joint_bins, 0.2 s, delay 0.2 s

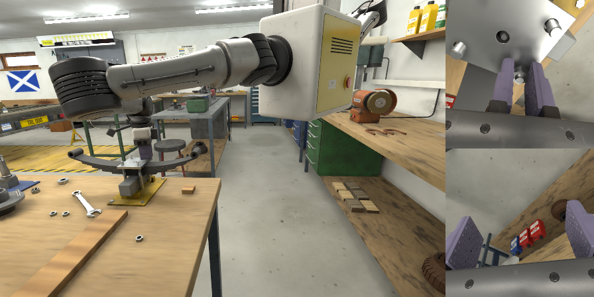R joints 20 125 -21 138 115 -68 31, 274 -415 336, 0 0 -100, 0 -100 0, 94. L joints 61 77 -78 121 76 -80 102, 393 390 129, 0 0 -100, 84 -54 0, 16. Torso joints 440. Base. Camera -347 710 383, 70 -65 -30, -69 -72 -4

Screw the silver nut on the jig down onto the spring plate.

128 128 128 128 128 128 128 255 135 128 120 128 129 130 47 0 128 128 128 128
